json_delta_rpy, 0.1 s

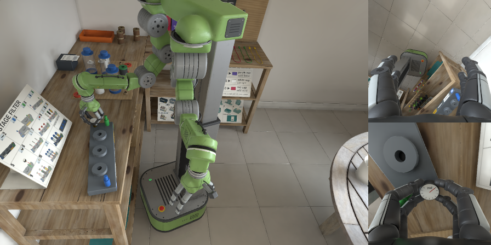R 435 -158 74, 0 0 -100, 85 -53 0, 20, tips 19 -18 145, 18 18 145, -18 17 145, -18 -18 145. L 180 511 222, 0 0 -100, 98 20 0, 126, tips 18 74 147, 18 -74 147, -18 -74 147, -18 74 147. Base. Camera 431 861 965, -35 -65 -68, -91 41 8

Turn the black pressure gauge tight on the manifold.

{"right": {"rotation": {"roll": -0.1, "pitch": 0.0, "yaw": -11.5}, "grip": 0.04}}
